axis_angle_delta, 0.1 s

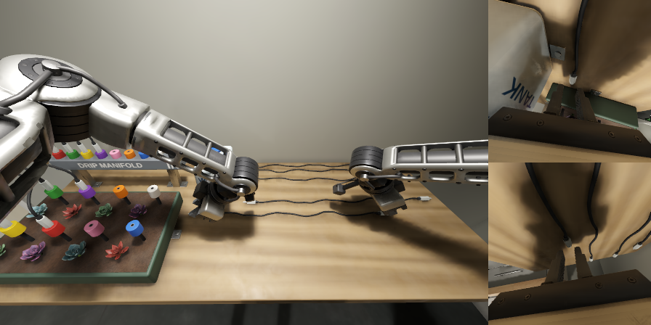R 407 -403 38, 0 -64 -77, 100 -1 0, 20. L 401 134 41, 17 63 -76, -99 9 -14, 24. Base. Head 0 40. Camera 125 0 437, 77 0 -64, 0 -100 0

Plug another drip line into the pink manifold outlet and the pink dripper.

right position: 0.0 0.0 -1.5; rotation: -0.03 0.07 -1.00 0.7
left position: 0.0 0.0 -1.4; rotation: -0.03 -0.34 0.94 0.3
base: 0.0 0.0 0.0
head: 0.1 0.0
